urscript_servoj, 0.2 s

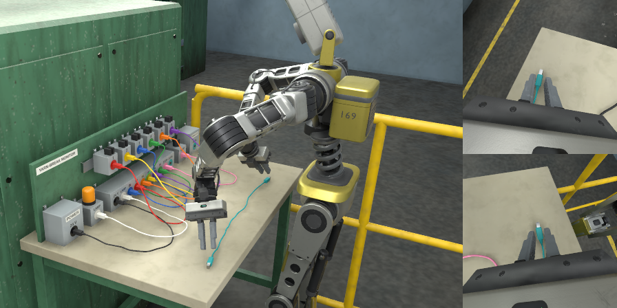R joints 75 10 -120 101 -91 95 8, 245 -121 52, -28 -56 -78, -96 12 26, 19. L joints 79 74 -127 117 -120 89 -24, 204 442 54, -36 52 -78, 93 25 -26, 19. Torso joints 486. Base. Camera -284 1478 809, 36 -85 -38, -91 -41 6
servoj([1.3100, 0.1731, -2.0870, 1.7655, -1.5801, 1.6549, 0.1407]) # right
rq_move(212) # right
servoj([1.3702, 1.2893, -2.2218, 2.0499, -2.0976, 1.5587, -0.4201]) # left
rq_move(212) # left
set_torso([0.486])
set_base([0.000, 0.000, 0.0000])

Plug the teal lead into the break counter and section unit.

servoj([1.3709, 1.2862, -2.2197, 2.0454, -2.0946, 1.5590, -0.4225]) # left
set_base([0.000, 0.000, 0.0001])
